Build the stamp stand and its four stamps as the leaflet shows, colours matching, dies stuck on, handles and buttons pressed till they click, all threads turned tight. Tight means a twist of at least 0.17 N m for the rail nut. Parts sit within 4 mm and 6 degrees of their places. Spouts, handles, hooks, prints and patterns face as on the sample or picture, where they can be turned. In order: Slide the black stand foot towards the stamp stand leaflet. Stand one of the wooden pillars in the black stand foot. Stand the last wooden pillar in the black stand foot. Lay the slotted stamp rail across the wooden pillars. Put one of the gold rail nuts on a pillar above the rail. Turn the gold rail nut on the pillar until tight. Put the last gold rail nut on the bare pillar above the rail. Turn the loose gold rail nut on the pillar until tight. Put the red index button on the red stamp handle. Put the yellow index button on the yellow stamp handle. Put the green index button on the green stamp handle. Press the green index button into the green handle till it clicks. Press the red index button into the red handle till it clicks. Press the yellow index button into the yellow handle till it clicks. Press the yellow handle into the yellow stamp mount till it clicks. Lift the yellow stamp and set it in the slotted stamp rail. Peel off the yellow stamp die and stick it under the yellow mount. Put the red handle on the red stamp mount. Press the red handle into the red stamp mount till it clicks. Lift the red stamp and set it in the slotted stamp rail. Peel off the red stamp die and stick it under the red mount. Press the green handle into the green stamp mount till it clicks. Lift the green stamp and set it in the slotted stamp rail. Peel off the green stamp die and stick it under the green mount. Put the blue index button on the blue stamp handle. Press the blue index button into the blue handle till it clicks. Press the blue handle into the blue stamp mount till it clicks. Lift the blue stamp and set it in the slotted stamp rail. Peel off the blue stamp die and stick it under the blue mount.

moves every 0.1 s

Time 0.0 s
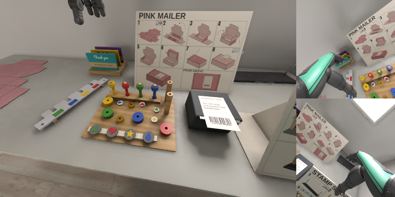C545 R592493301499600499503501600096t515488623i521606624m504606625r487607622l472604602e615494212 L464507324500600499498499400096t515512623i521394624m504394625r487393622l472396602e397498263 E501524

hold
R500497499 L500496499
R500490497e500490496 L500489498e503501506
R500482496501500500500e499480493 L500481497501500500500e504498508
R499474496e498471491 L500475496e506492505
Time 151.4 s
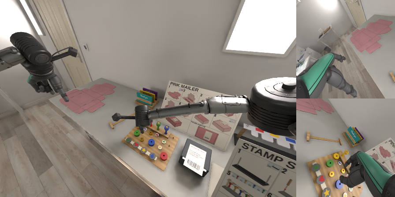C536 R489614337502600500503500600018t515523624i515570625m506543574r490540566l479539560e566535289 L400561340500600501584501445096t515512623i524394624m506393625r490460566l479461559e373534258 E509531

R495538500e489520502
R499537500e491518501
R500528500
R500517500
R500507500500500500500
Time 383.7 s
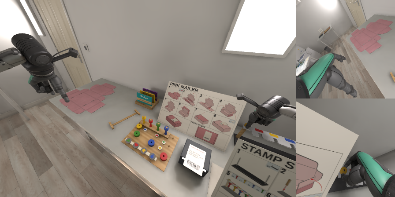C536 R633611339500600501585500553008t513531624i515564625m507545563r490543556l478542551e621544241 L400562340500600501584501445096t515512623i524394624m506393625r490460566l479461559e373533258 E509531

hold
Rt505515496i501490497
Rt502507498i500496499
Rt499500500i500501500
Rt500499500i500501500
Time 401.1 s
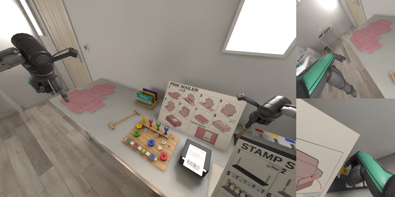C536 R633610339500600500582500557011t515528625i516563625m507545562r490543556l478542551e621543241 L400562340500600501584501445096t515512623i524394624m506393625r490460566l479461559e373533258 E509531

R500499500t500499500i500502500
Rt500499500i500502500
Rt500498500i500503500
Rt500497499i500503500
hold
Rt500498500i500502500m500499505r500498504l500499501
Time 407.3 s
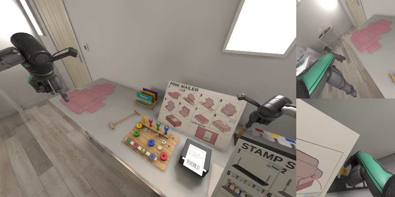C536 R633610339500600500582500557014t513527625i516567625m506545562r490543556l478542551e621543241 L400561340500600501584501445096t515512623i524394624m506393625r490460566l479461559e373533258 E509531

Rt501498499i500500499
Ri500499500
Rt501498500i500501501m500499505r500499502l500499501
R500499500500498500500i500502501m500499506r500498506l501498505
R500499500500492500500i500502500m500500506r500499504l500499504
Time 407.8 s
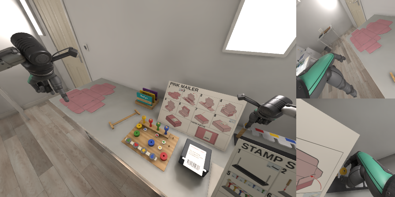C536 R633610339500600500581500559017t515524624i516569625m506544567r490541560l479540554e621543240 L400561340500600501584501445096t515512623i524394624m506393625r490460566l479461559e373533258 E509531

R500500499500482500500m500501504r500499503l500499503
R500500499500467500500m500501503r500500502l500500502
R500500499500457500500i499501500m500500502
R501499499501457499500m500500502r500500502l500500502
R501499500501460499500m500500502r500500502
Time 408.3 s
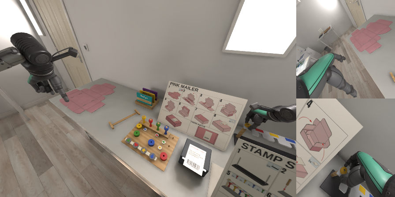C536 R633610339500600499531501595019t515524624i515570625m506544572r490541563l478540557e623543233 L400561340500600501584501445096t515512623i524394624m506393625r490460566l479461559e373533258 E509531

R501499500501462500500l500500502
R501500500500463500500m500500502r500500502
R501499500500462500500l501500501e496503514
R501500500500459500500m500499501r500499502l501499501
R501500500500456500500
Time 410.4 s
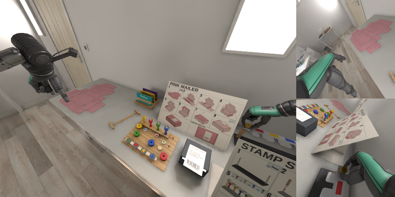C536 R633611339500600500427500569008t515532624i515567625m507544572r491540564l479539558e615549253 L400561340500600501584501445096t515512623i524394624m506393625r490460566l479461559e373533258 E509531

R500499500500504500500m500500497r500500497
R500499500500511500500m500500497r500500497l501501497
R500499500500524500500m500500497
R500499499500539500500t501513496i501488497m500500497r500500497l500500498e519488461
R499499499501545501500t502514496m500500497r499500497l500500498
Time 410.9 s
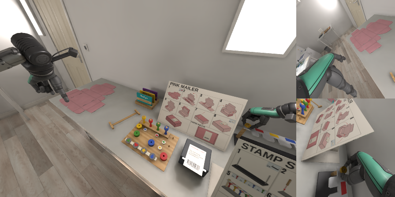C536 R633611339501600499462502592007t514533624i516566625m507544567r491540560l479539554e620546242 L400561340500600501584501445096t515512623i524394624m506393625r490460566l479461559e373533258 E509531

R499498500502542501500t502512497i500491498m500500497l500500498
R499498501501538501500t503514496i501488497m500500497r500501498l500501498
R499499501500538501500t503515495i502487496
R499499501500538501500t503514496i502489497m500501498r500501499l500501499
R499499501500539501500t504516495i502488496r499501499l500501499
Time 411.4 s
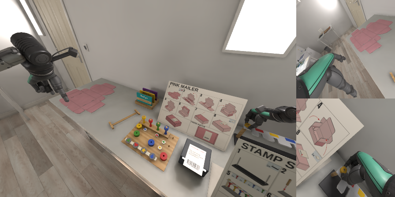C536 R633611339499600500530501595007t514532624i516565625m507544563r490541557l479541552e623542233 L400561340500600501584501445096t515512623i524394624m506393625r490460566l479461559e373533258 E509531

R500499501500543500500
R500499501500545500500r500501499l500501499
R500499502500539500500i501489497r500502499
R501499502500529500500
R501499502500516499500
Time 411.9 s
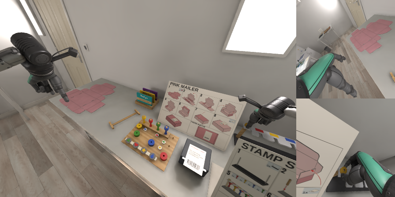C536 R633610339499600501581500559008t513532624i515565625m507545563r490543556l478542551e622543239 L400561340500600501584501445096t515512623i524394624m506393625r490460566l479461559e373533258 E509531

hold
R501499501499502500500
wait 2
Rt504512497i501493498
Rt501503499i500498499
Rt500499500i500501500
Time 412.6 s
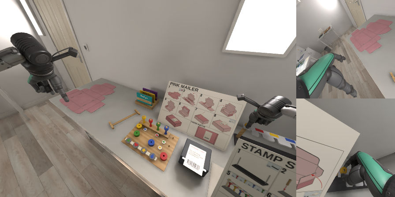C536 R633610339500600501582500557009t513531624i515565625m507545563r490543556l478542551e621543240 L400561340500600501584501445096t515512623i524394624m506393625r490460566l479461559e373533258 E509531

Rt500499500i500501500
Rt500499500i500502500
R501500500t501499499i500503500
Rt501498499i500503500
Ri500501500
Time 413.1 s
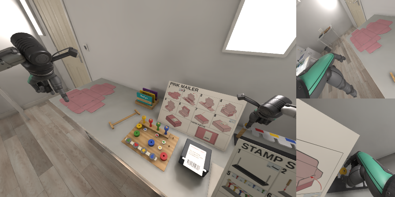C536 R633610339500600500582500557014t513527624i515568625m507545563r490543556l478542551e621543241 L400561340500600501584501445096t515512623i524394624m506393625r490460566l479461559e373533258 E509531

R500500500500498500500i500499500
R500500500500492500500
R500500499500483500500t500497500i500500501m500499503r500499502l500499501
R500500499500469500500
R500499499500458500500t501498500i500501500m500499505r500498503l500499503
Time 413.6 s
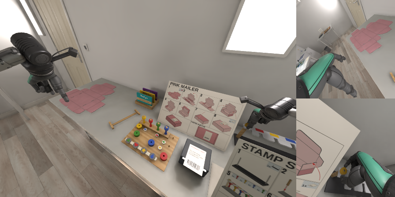C536 R633611339500600500566501575017t513524624i515568625m507544565r490542557l478541551e622543236 L400561340500600501584501445096t515512623i524394624m506393625r490460566l479461559e373533258 E509531

R501499499500456500500t501499501i500501500m500500506r500497504
R501499500501460500500m500500506r500499506l501499505
R501499500501462500500i500501500m500500502
R501499500501463499500t501500500m499500502r500501503l500500503
R501500500501462499500m499500502r500500502l500500502
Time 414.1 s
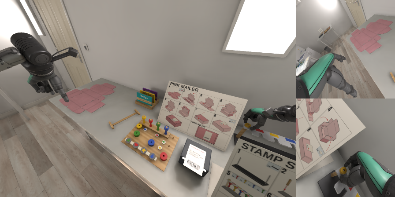C536 R633610339500600499499501600018t514523625i515569625m507543571r490540564l478540557e623544234 L400561340500600501584501445096t515512623i524394624m506393625r490460566l479461559e373533258 E509531

R501500500500460500500r500500502
R501500500500456500500m500500502
R499500500500458500500l501500501e485507538
R499501500500466500500
R500499501500477499500l500499501
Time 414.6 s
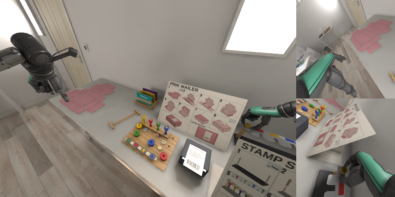C536 R633610339499600500434500575018t515523624i515570625m506543574r490540566l479540559e617548249 L400561340500600501584501445096t515512623i524394624m506393625r490460566l479461559e373533258 E509531

R500500500
hold
R501500499500500500500
Rt500505500i500496500
hold
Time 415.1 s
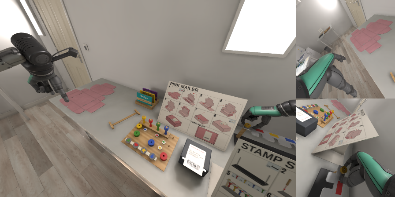C536 R633611339500600500427500569017t515524624i515569625m506543574r490540566l478539560e615549253 L400561340500600501584501445096t515512623i524394624m506393625r490460566l479461559e373533258 E509531

Rt500505500i500496500
Rt500505500i500501500
Rt500504500
Rt500504500
Rt500505500
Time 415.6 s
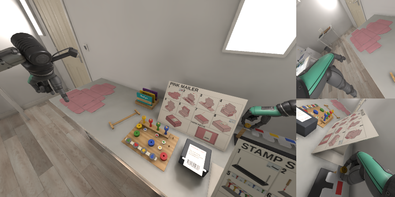C536 R633610339500600500427500569010t515531625i516569625m506543574r490540566l478539560e615549253 L400561340500600501584501445096t515512623i524394624m506393625r490460566l479461559e373533258 E509531

Rt500501500
Rt500505498i500494499m500500499r500500499l501500499
Rt501511496i501488497m500500497r500500497l501500497
Rt501515495i502484496
Ri502486496m500500497r500500497l501500497
R500499500500504500500t501515495i502486496m500500497r500500497l501501497
R500499500500510500500m500500497r500500497
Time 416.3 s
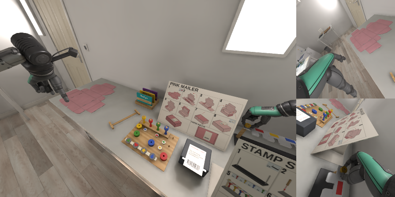C536 R633611339500600499430500572007t515533624i516566625m506543570r490540561l479539555e615549252 L400561340500600501584501445096t515512623i524394624m506393625r490460566l479461559e373533258 E509531

R500499500500522500500m500500497r500500497l500500498
R500498500500537500500m500500497r500500497l500500498
R499498500501544500500
R499498500502543501500t502515495m500500497r500501498l500501498
R499498501501539501500
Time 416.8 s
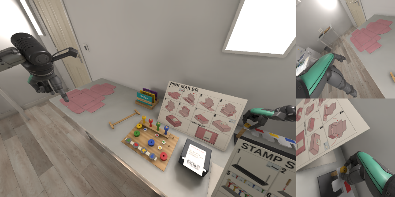C536 R633611339500600499488501599007t514533624i516566625m506543565r490541558l479540552e622545236 L400561340500600501584501445096t515512623i524394624m506393625r490460566l479461559e373533258 E509531

R499498501500538501500e503490488
R499498501500538501500t503515495m500501498r499501499l500501499
R499498501500539501500
R500499501500543500500
R501498502500545500500t504516495i501488497m500501500r500501499
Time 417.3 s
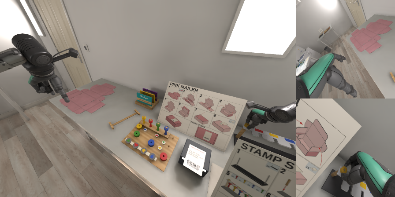C536 R633611339499600500557501582007t514532624i516565625m506544563r490542557l478541551e623543234 L400562340500600501584501445096t515512623i524394624m506393625r490460566l479461559e373533258 E509531

R501498502500540500500
R501499502500530499500
R502499501500517499500
R502499501499507500500
R502499501499502500500t506516495r500501500
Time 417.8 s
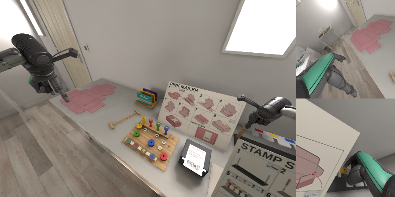C536 R633611339499600501582500557008t513532624i516565625m506545563r490542556l478541551e621544240 L400562340500600501584501445096t515512623i524394624m506393625r490460566l479461559e373533258 E509531

hold
Rt504512497i501492498
Rt501505499i500498499
Rt499500500i500501500r500499500
Rt499500500i500502500
Rt500499499i500502500
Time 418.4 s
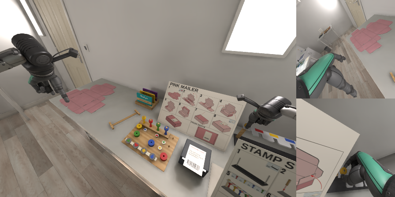C536 R633611339500600501582500557012t513528625i516565625m506545563r490542556l478541551e621544240 L400562340500600501584501445096t515512623i524394624m506393625r490460566l479461559e373533258 E509531

Rt500499499i500503500
Rt501498499i500504500
Rt501498500i500502500
R500500499500499500500i500499500
R500500499500493500500t500497500i500499500m500499502r500500502l500499501
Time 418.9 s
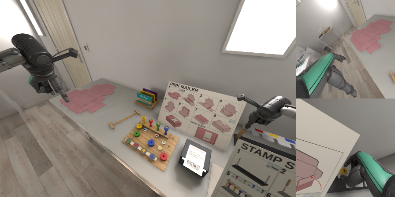C536 R633611339500600501582500557017t514525624i516569625m506545563r490542556l478541551e621544240 L400562340500600501584501445096t515512623i524394624m506393625r490460566l479461559e373533258 E509531

R500500499500485500500t501498500i500500501m500499505r500497503l500499503
R500499500500470500500i499501500m500500506r500499506l501498506
R500499500500458500500i499501500m500500506r500499504
R501499499500456499500m500499505r500500503l500500503
R501499499501458499500m500499504r500500502l500500503
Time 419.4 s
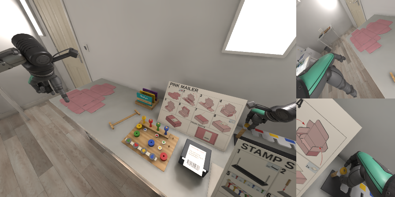C536 R633611339500600499540501592018t514524624i515570625m506544571r490540562l479539557e623544234 L400562340500600501584501445096t515512623i524394624m506393625r490460566l479461559e373533258 E509531

R501499500501461500500m500500502r500500502l500500502
R502499500500462500500m500500502r500500502l500500502
R501500500500462500500r500500502
R500500500500460500500
R500500500500456500500
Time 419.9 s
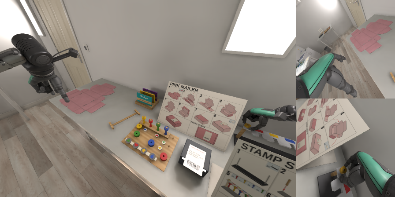C536 R633611339500600499471501596018t514524624i515570625m506543574r490540565l478539559e621546238 L400562340500600501584501445096t515512623i524394624m506393625r490460566l479461559e373533258 E509531

R500500500501458500500
R500501500501466500500
R500500500500478499500
R500499500500489499500
hold
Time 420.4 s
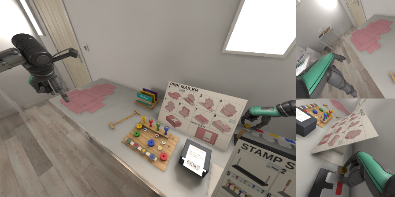C536 R633611339500600500427500569018t514524624i515570625m506543574r490540566l478539559e615550252 L400562340500600501584501445096t515512623i524394624m506393625r490460566l479461559e373533258 E509532

hold
R500500500t500505500i500496500
hold
Ri500495500
Rt500504500i500501500
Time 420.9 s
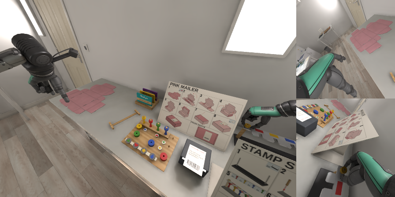C536 R633611339500600500427500568012t515528624i515567625m506543574r490540566l478539559e615550253 L400562340500600501584501445096t515512623i524394624m506393625r490460566l479461559e373533258 E509531

Rt500504500i500501500
Rt500504500
Rt501500500i500499500
Rt501505498i501493498m500500499
Rt501510497i502487497m500500497r500500497l501500497
Rt501507498i501491498
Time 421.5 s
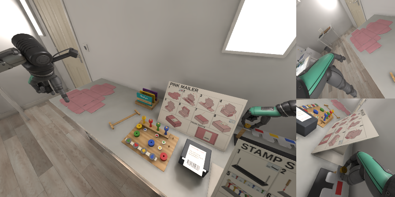C536 R633611339500600500427500569008t515532624i515566625m506543572r490540564l479539558e615550253 L400562340500600501584501445096t515512623i524394624m506393625r490460566l479461559e373533258 E509531

R500500499500504500500m500500497r500500497
R500499499500510500500t501507498m500500497r500500497l501501498
R500499499500523500500m500500497l501501498e515492472
R501499500500537501500t501509498i501491498m500500497r500500497l500500498
R500499499500544501500t501510497i501490497m500500497r500500497l500500498
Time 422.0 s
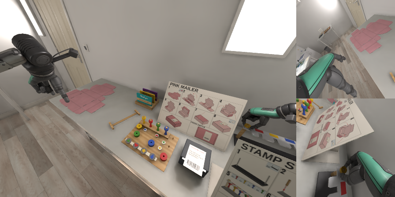C536 R633611339500600499460501592008t515532624i515566625m507543568r491540560l479540554e620548243 L400562340500600501584501445096t515512623i524394624m506393625r490460566l479461559e373533258 E509532

R499499499501542501500t502512497i502489497m500500497l500500498
R499498500501539500500t502511497m500500497r500501498l500501498
R499498501501538501500t503512497i502488497l500501498
R499499501500538501500t503513496i502486496m500501498r499501499
R499499501500539501500i501487496r499501499l500501499
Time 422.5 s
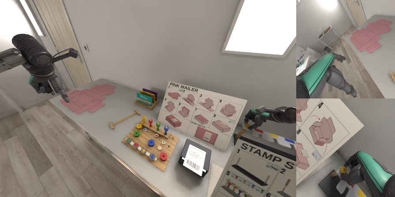C536 R633611339499600499528501596008t514532624i516565625m507544564r490541557l479541551e623544233 L400562340500600501584501445096t515512623i524394624m506393625r490460566l479461559e373534258 E509531

R499499501500543500500t503514495m500501499
R499499501500545500500r500501499e496499517
R500499501500540500500
R501499501500530500500
R501499501500517500500
